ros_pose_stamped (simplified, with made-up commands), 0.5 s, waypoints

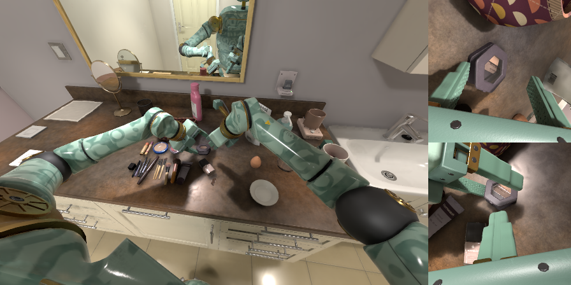R 517 230 86, 14 54 -83, 97 -24 0, 0. L 530 290 41, 55 -34 -76, 65 -39 65, 72. Camera 170 39 472, 64 34 -69, 47 -88 0
right_pose: {position: {x: 0.5174, y: 0.2295, z: 0.0863}, orientation: {x: -0.753, y: -0.590, z: -0.230, w: 0.178}}
right_gripper: {position: 0.0000}
left_pose: {position: {x: 0.5302, y: 0.2897, z: 0.0406}, orientation: {x: 0.818, y: 0.460, z: 0.165, w: 0.302}}
left_gripper: {position: 0.0719}

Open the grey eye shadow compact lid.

right_pose: {position: {x: 0.5173, y: 0.2297, z: 0.0864}, orientation: {x: -0.753, y: -0.590, z: -0.230, w: 0.178}}
left_pose: {position: {x: 0.5137, y: 0.2876, z: 0.0516}, orientation: {x: 0.752, y: 0.480, z: 0.213, w: 0.397}}
left_gripper: {position: 0.0720}
